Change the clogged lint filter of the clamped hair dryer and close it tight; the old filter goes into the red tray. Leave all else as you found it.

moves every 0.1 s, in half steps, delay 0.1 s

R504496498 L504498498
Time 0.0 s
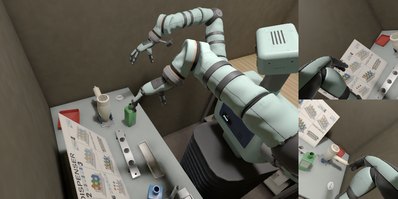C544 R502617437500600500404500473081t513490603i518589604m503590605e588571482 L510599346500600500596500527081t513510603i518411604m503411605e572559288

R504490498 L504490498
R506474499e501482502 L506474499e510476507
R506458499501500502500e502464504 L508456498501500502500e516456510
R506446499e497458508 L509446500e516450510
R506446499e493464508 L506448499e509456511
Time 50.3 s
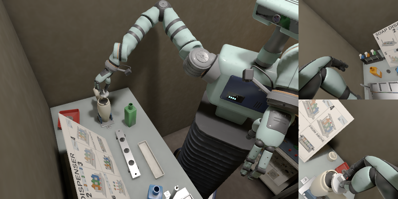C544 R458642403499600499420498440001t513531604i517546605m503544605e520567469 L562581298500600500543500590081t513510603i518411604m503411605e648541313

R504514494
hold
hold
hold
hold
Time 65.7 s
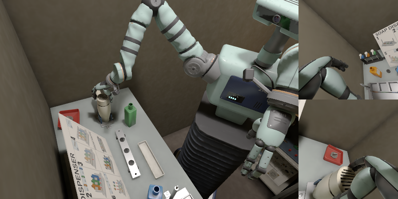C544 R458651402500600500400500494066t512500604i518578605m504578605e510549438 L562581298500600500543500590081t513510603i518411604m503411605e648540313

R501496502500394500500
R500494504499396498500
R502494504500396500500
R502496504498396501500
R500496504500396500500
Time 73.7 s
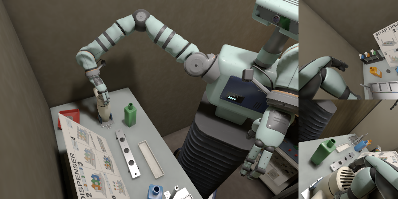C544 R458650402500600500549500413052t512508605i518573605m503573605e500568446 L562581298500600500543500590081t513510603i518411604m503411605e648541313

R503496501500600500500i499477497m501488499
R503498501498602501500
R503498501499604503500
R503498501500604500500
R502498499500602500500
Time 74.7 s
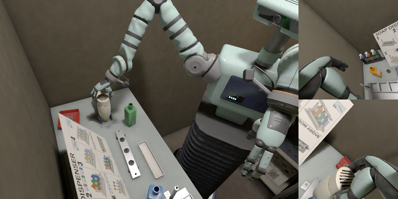C544 R458650402500600499401500487052t513507605i519571606m503571605e512549440 L562581298500600500543500590081t513510603i518411604m503411605e647541313

R501498502500602500500i498482497m501492499
R501498502500602500500t501529495
R501498502500602500500t501528495i499483498
R502498504500602500500t501527495m501493499e461542467
R502498504500602500500i499484498
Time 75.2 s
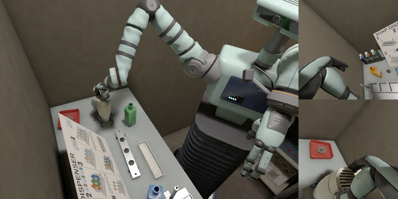C544 R458650402500600500442500581053t513506604i519571605m504571605e503556431 L562581298500600500543500590081t513510603i518411604m503411605e648540313

R502498504500596500500t501527496e482516431
R503498501500560500500m500493499
R503498501
hold
hold
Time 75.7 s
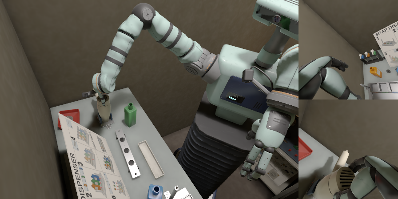C544 R458651402500600500474500597053t513506604i519571605m503572605e501557422 L562581298500600500543500590081t513510603i518411604m503411605e648540313

R503496503500500500500t502529495i498483498m500492499
hold
hold
hold
Rt501525496i499485498m501493499
R501498502498494501500t500510500i499494500m500497500
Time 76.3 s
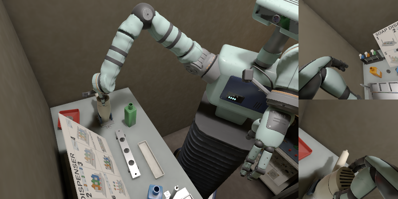C544 R458651402500600500475500597053t514507604i518572605m503571605e501557421 L562581298500600500543500590081t513510603i518411604m503411605e648540313

R501498502498492501500t499500500i500501500m500501500
R502498504501492502500t500499500i500501500m500501500
R501498502501484502500t499499500i500502500m500502500
R501496502500470500500t499499500i500502500m500503500
R502496504500440500500t499496500i500504500m500505500
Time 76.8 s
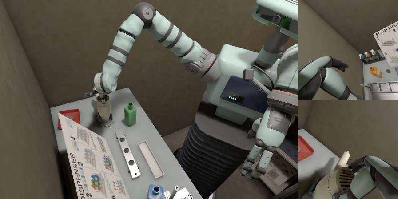C544 R458651402500600500461500592058t514504604i518574605m503574605e501557424 L562581298500600500543500590081t513510603i518411604m503411605e648540313

R502496504500410500500t499494500i500505500m500505500
R503496501498396501500i500503500
R504496500498396501500t499499500
R504496500501396502500
R502496499501396502500t500502500
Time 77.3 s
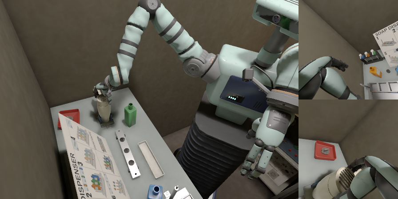C544 R458651402500600500403500524067t513499604i518578605m503578605e509550437 L562581298500600500543500590081t513510603i518411604m503411605e648540313

R502496499500396500500
R501496502500396500500t500501500
R502496504500396500500
R503498505500394500500
R503498505499394498500
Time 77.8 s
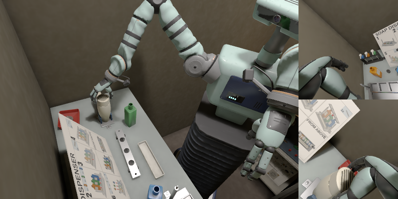C544 R458651402499600501428500431066t513500605i518578605m503579605e513552448 L562581298500600500543500590081t513510603i518411604m503411605e648540313

R502496504499396498500
R498496501500396500500
R498496501500396500500
R501496502500396500500
R501494502500396500500
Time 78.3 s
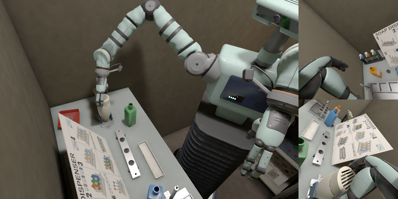C544 R458651402499600500509500400066t513500605i518578605m503579605e504564450 L562581298500600500543500590081t513510603i518411604m503411605e648540313

R498494501500396500500
R498496501500404500500
R501496502502442499500
R500496500502480499500
hold
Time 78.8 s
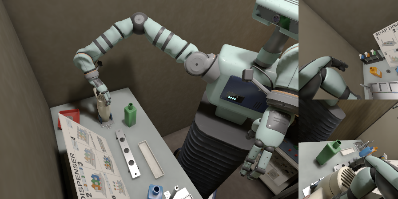C544 R458651402500600500575500434066t513500605i518578605m503579605e496574444 L562581298500600500543500590081t513510603i518411604m503411605e648540313

R503494501
hold
R503496501
R503498501500502500500t500506500i500494500m501494500
R503496501500506500500t500511500i500488500m501489500
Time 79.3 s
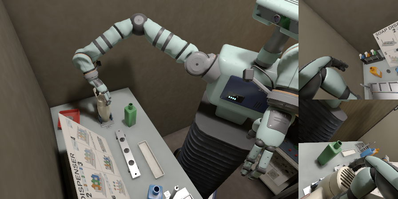C544 R458651402500600500575500434064t513501605i518577605m503578605e496574444 L562581298500600500543500590081t513510603i518411604m503411605e648540313

R503496501500508500500t500512500i500487500m500488500
R503496503498508501500t500503500i499499500m500496500
R502496504498516501500t501511500i499493500
R501496502500528500500t502523498i499486499m500494499
R503496501500550500500t503532494i499479497m500490498
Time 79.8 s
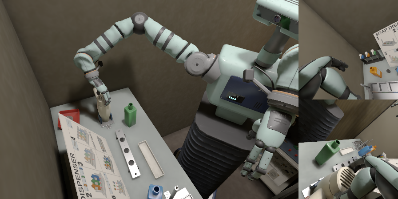C544 R458651402500600500567500426054t513506605i518573605m503573606e498572446 L562581298500600500543500590081t513510603i518411604m503411605e648540313

R503496501500578500500t502531494i499479497
R503496501500596500500t502532493i499477497m501488498e539454528
R503496501498602501500
R503496501498604501500
R503496501500604500500
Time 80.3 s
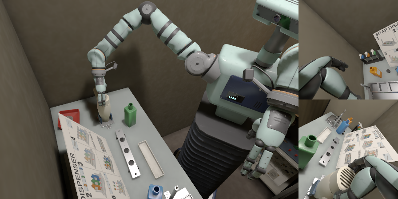C544 R458651402500600500484500401052t513507605i519572605m504572605e508560451 L562581298500600500543500590081t513510603i518411604m503411605e648540313

R503496501500604500500
R503496501498602501500
R501496502498602501500
R501494502500602500500
R500494500501602502500
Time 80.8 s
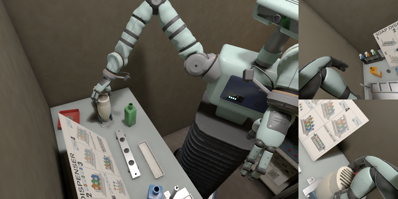C544 R458651402501600499409500458052t513507605i519571606m504572605e512550444 L562581298500600500543500590081t513510603i518411604m503411605e648540313

R501496502501602502500e484492446
R502496504500602500500
R502496504500602500500
R503496503500602500500
R503496503502602499500e464536466
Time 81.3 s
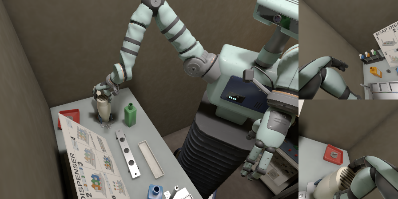C544 R458651402500600499415500552052t513507605i519571606m504571605e506552433 L562581298500600500543500590081t513510603i518411604m503411605e648540313

R503496503502590499500
R503496503500572500500
R503494503500554500500t505533493
R503494503500538500500
R504494505498528501500t508533493i497479496m499489498
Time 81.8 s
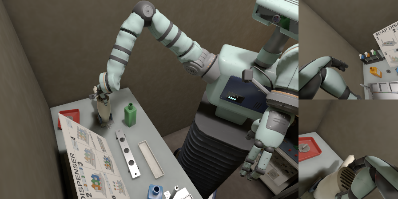C544 R458651402500600500459500591052t509507604i520571606m504572605e501557424 L562581298500600500543500590081t513510603i518411604m503411605e648540313

R504494505498522501500
R504494505500516500500t510533493
R506494504
Rt513533493
hold
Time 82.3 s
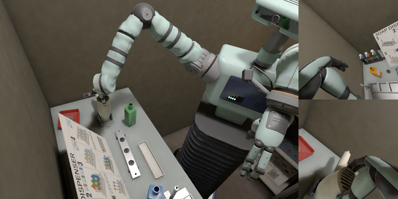C544 R458651402500600500471500596052t507507604i521570605m504572605e501557421 L562581298500600500543500590081t513510603i518411604m503411605e648540313

Rt515533493
R503494503t507517499i497489499m499494499
R503494501500504500500t499500500i500499500m501500500
R503494501500506500500t499499500i500501500m500501500
R503494503498508501500t500498500i500501500m500502500
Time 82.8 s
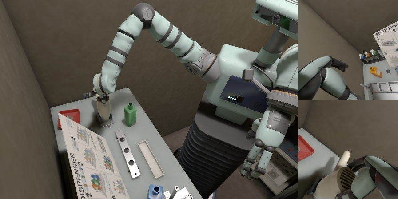C544 R458651402500600500472500596054t507506604i521572605m505573605e501557421 L562581298500600500543500590081t513510603i518411604m503411605e648540313

Rt501499500i500502500m500502500
R503496503500500500500t501498500i500503500m500503500
R503486503500496500500t502492500i499509500m500508500
R503466503t504489500i498513500m499513500
R503440501500490500500t504490500i497510500
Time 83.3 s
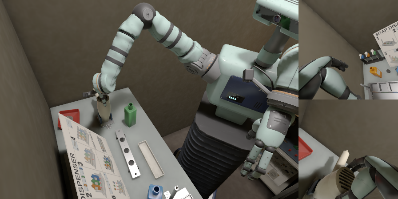C544 R458648402500600499473501596071t509498604i521582606m504581606e502555422 L562581298500600500543500590081t513510603i518411604m503411605e648540313

R503418501501470502500m499505500
R508406503501452502500t502498500
R512406503502442499500i499500500e546466571
R525414506502438499500t501500500e544484592
R544432509502438499500e549494596
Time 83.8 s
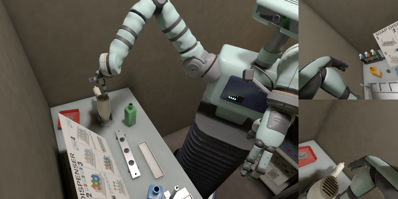C544 R461625402500600499434501576081t512492604i518586605m504586606e515545439 L562581298500600500543500590081t513510603i518411604m503411605e648540313

R564452510503440501500e552504595
R582472511503444501500e552518595
R581486509502454499500e547524578
R562494507501470497500e530526556
R539498504501482497500e510524537
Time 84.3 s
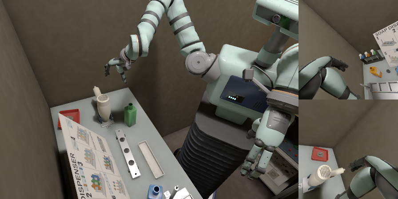C544 R478619405499600500408499540081t512492604i518586605m504586606e528549461 L562581298500600500543500590081t513510603i518411604m503411605e648541313

R516498501e501514517
Re497504503
hold
hold
hold
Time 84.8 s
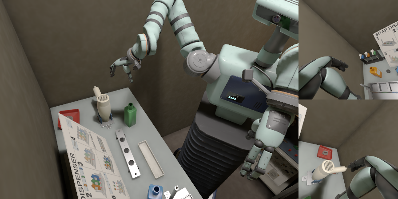C544 R480619405500600500406500535081t512492604i518586605m504586606e528551463 L562581298500600500543500590081t513510603i518411604m503411605e647540313

hold
hold
hold
hold
hold
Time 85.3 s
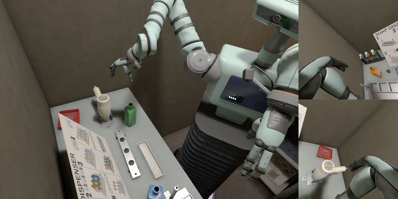C544 R480619405500600500407500536081t512492604i518586605m504586606e528551463 L562581298500600500543500590081t513510603i518411604m503411605e647540313

hold
hold
hold
hold
hold
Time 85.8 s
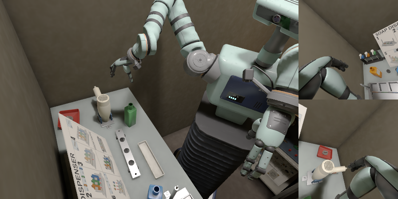C544 R481619405500600500407500536081t512492604i518586605m504586606e528551463 L562581298500600500543500590081t513510603i518411604m503411605e648540313

hold
hold
hold
hold
hold
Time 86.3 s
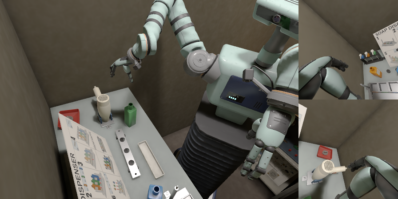C544 R481619405500600500407500536081t512492604i518586605m504586606e528551463 L562581298500600500543500590081t513510603i518411604m503411605e648540313

done
